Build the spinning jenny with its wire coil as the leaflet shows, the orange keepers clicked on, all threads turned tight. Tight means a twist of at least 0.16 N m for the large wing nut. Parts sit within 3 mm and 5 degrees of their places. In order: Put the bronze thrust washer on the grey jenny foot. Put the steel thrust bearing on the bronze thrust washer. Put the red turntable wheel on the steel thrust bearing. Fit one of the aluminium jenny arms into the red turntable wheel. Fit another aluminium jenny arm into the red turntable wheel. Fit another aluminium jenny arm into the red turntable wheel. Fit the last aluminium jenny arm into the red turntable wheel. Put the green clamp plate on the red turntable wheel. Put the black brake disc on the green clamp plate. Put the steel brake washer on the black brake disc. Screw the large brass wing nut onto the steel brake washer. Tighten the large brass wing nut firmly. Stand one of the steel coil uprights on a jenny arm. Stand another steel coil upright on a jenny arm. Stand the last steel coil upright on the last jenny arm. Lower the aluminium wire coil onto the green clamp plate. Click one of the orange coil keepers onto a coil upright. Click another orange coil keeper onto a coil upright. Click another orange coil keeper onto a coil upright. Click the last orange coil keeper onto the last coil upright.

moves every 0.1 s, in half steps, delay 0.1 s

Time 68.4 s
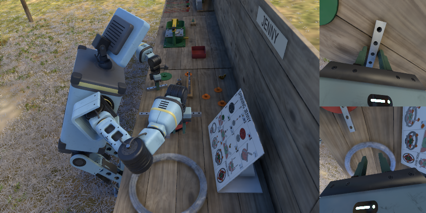C539 R506695442500600500600500491034e466656379 L478741603500600500522500403034e422662651

hold
hold
hold
L500496500
L500480500
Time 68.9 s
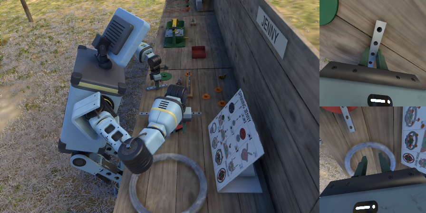C539 R506695442500600500600500491034e466656379 L478741603500600500522500403020e422662651

L503460494500498500500
Re500502500 L513440468500484500500e524468489
Re496492499 L527428438500468500500
L538440412501456501500
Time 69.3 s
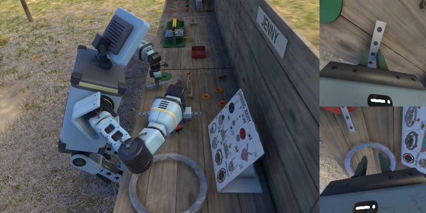C539 R506695442500600500600500491034e466656379 L479733600500600500527500404020e424658651

L544460393499448501500e600456445
L548468386500444500500
L546468388500442500500
L546470388499442499500
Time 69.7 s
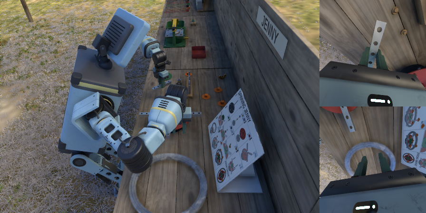C539 R506695442500600500600500491034e466655379 L488723579500600501561501421020e444649639

L546470388499442499500e580468410
L546470388497444500500e571470405
L546468388499444499500e563474403
L545474392500444500500e555480399
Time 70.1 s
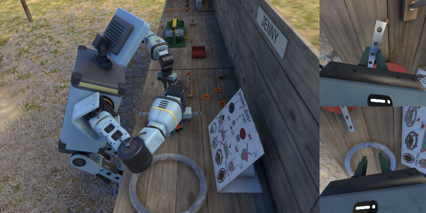C539 R506695442500600500600500491034e466655379 L499716554500600500589501454020e462642619

L541486399500448500500e546490406
L527510435499466499500e530504438
L513526474499486499500e514508473
L504522496e507510493
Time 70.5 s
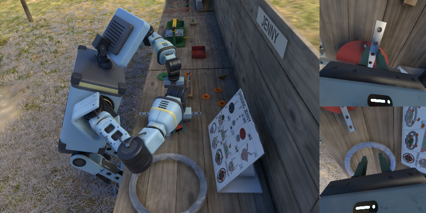C539 R506695442500600500600500491034e466655379 L507714533500600500599500488020e472640600

L500510503500498500500
R500500500 L499500501
hold
L500498500
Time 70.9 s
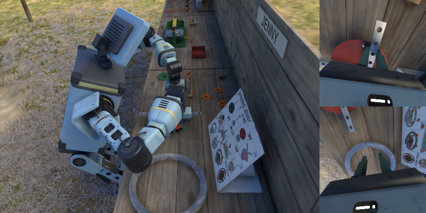C539 R506695442500600500600500491034e465654379 L507717532500600500600500490020e473641599

hold
L493500502
L480500501
L469502501500502500500
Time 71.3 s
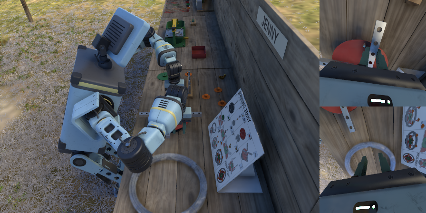C539 R506695442500600500600500491034e465654379 L506717533500600500600500490020e473641599

L465506503
L473512502
L489518500
L497522500
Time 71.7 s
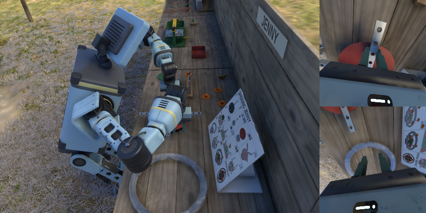C539 R506695442500600500600500491034e465654379 L500719533500600500599500489020e472641602

L500522500
L500518500
L500516500
L500512500
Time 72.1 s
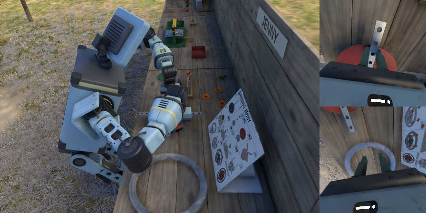C539 R506695442500600500600500491034e466654379 L500723533500600500599500489020e473643601

hold
hold
L500502500500500500526
hold
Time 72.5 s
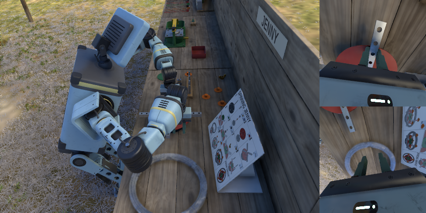C539 R506695442500600500600500491034e465654379 L500725533500600500599500489020e473644601

hold
hold
L500496500
L500482500e494484500
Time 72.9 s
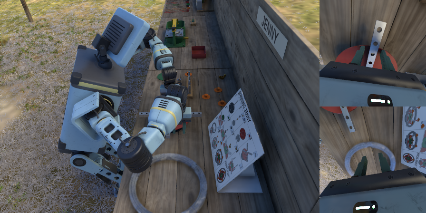C539 R506695442500600500600500491034e466654379 L500725533500600500599500489046e473644601

L500464506500502500500
L497450533500510500500
L494448565500518500500
L492476594500524500500
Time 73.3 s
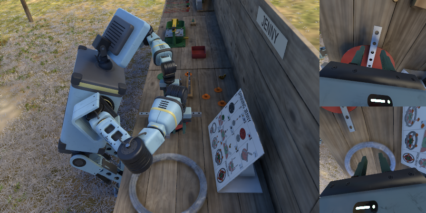C539 R506695442500600500600500491034e466655379 L499716538500600500599500484046e471640604

L492502612500528500500e447512590
L492516618500532500500e440516589
L492516618500532500500e435518582
L491518616501532501500
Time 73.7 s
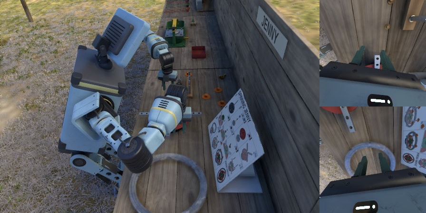C539 R506695442500600500600500491034e466655379 L498716562500600500593500463046e459642623

L492516618501532499500
L492518618501532499500
L492518618501532501500e429524554
L492518618501532501500e432522544
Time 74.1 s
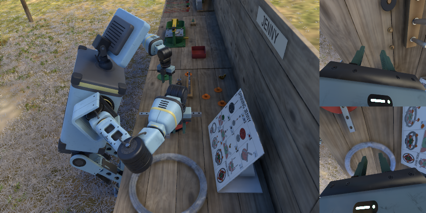C539 R506695442500600500600500491034e466655379 L496720588500600500581500442046e443649639

L493516616501532499500e431524540
L491516616501532499500
L492516618500532500500
L492516618500532500500
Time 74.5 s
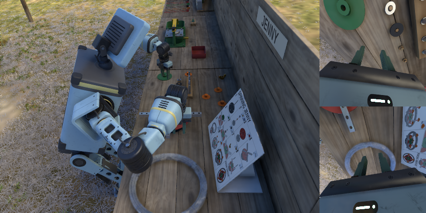C539 R506695442500600500600500491034e466655379 L494724614500600500565500424046e428654648

L492518615503532500500e457518514
L493524608503530500500e469514510
L494532595500526500500e478514507
L494538560500516500500
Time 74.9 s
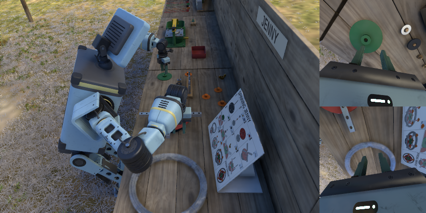C539 R506695442500600500600500491034e466655379 L493728639500600500546500411046e418659652

L498534526
L502520504503502500500
L501506499
hold
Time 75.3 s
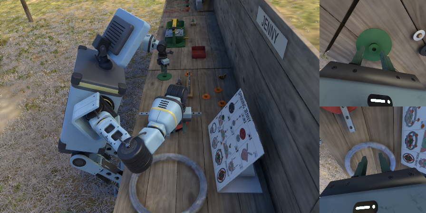C539 R506695442500600500600500491034e466655379 L492734644500600500541500409046e417661653

hold
L500512497
L501522493
L500526494
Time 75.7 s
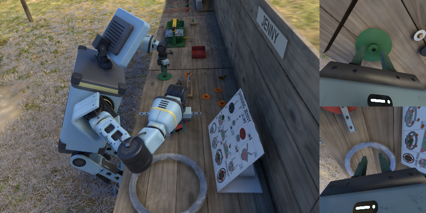C539 R506695442500600500600500491034e466655379 L492736644500600500541500409046e418661653

L501524499
L500516500
hold
hold
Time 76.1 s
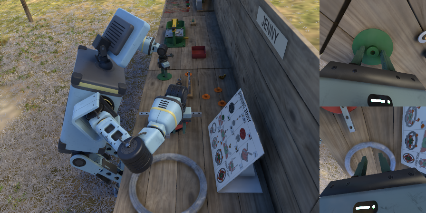C539 R506695442500600500600500491034e466655379 L492740643500600501541501409046e419663652

hold
L500500500499500499460
L500500500499500499460
L500500500500500500463
hold
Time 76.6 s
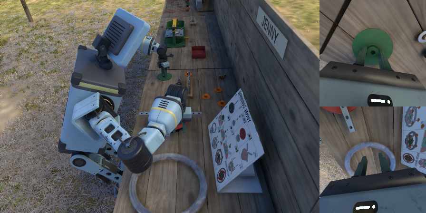C539 R506695442500600500600500491034e466655379 L492740643500600500541500409034e418663653

L500490500
L501470499
L503446479
L503428443
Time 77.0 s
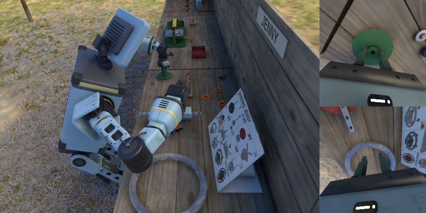C539 R507695442500600500600500491034e466655379 L492736643500600500541500409034e418662653

L506430411e517468491
L508446388
L508460379
L506464375
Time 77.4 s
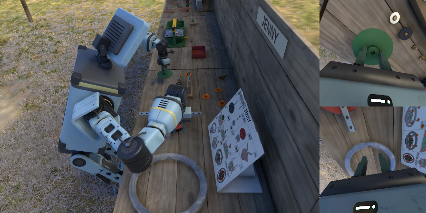C539 R506695442500600500600500491034e466655379 L494724622500600501541500409034e421657651

L506462375e564466469
L506462375e565462465
L508462377e570464456
L508464377e573462448
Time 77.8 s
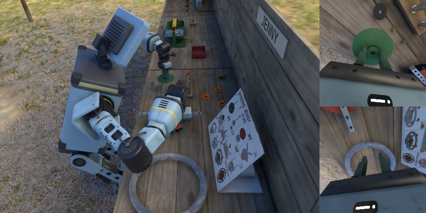C539 R506695442500600500600500491034e466654379 L495716595500600501541500409034e434650645

L508462377e573458439
L508462377e572460431
L506462375499500501500e571464424
L506462375e567466415
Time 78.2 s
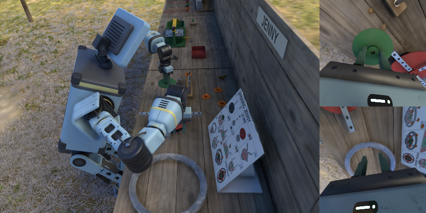C539 R506695442500600500600500491034e466655379 L496708568500600501541501409034e450641632

L506462378e560468411
L508462379e553470407
L508466379e548474400
L507472381e541482402
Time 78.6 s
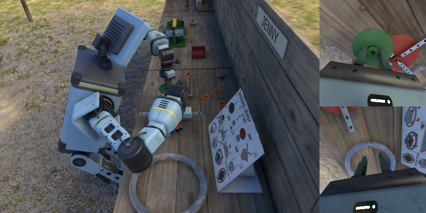C539 R506695442500600500600500491034e466655379 L498701541499600501541501409034e464634612

L505490406e531492420
L502518448e521506454
L502524483e512512484
L501512499e504508498
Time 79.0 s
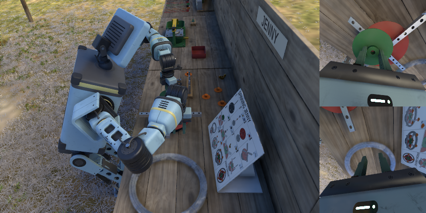C539 R506695442500600500600500491034e466655379 L498701524500600501541501409034e471633595

hold
hold
hold
hold
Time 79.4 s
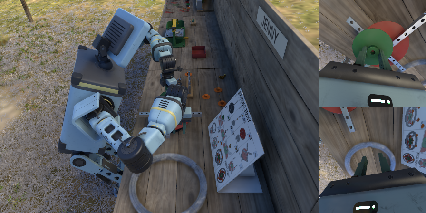C539 R506695442500600500600500491034e466655379 L499702524500600500541500409034e472634595

L498498485
L497500465
L495500446
L493502439e512498446
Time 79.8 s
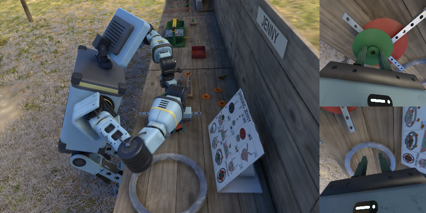C539 R506695442500600500600500491034e466655379 L498703519500600500541500409034e473634592

L493506442e511500447
L497512451e509504452
L499518472
L500522492
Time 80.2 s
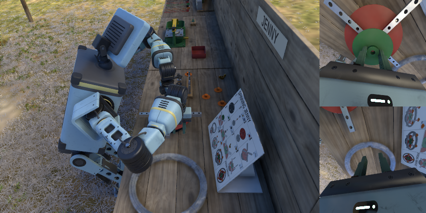C539 R506695442500600500600500491034e466655379 L497705507500600500541500409034e475635580

L500524500
L499524501
L499524501
L500524500
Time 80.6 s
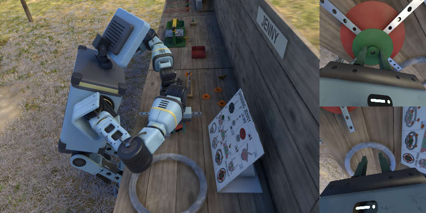C539 R506695442500600500600500491034e466655379 L497711507500600500541500409034e476638579

L500524500
L500524500
L499522501
L500516500
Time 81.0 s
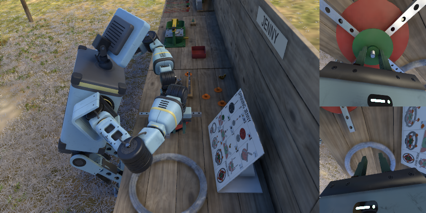C539 R506695442500600500600500491034e466655379 L497717507500600500541500409034e478641579

L500508500
hold
hold
L500498500
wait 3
L500500500500500500522
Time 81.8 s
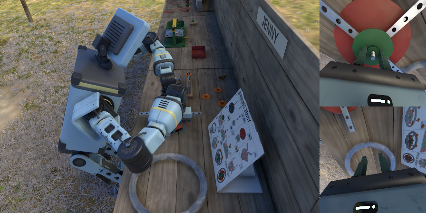C539 R506695442500600500600500491034e466655379 L497719507500600500541500409034e478642579

hold
hold
hold
L500492500
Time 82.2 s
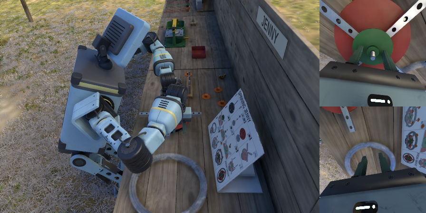C539 R506695442500600500600500491034e466655379 L497719507500600500541500409056e478642579

L500476500
L503456514
L509440546
L514448579
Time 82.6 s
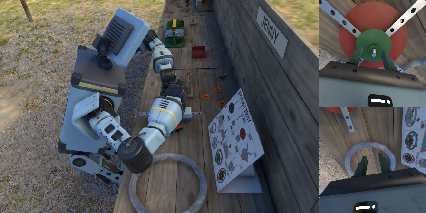C539 R506695442500600500600500491034e466655379 L498712509500600500541500409056e477640580

L520484605e475490589
L523516619e473504595
L523528622
L523530622
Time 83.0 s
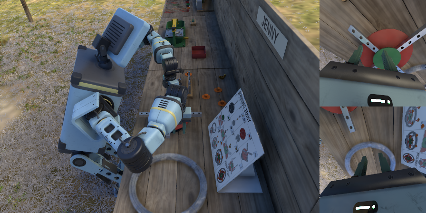C539 R506695442500600500600500491034e466655379 L502710532500600500541500409056e472638599

L525530621
L525530624e459522577
L523530622e456522571
L523528622e456526565
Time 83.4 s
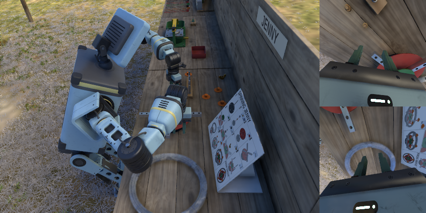C539 R506695442500600500600500491034e466655379 L508716559500600500541500409056e464644618

L525530624e457528558
L525530621e461526548
L523530622e461522543
L525532621
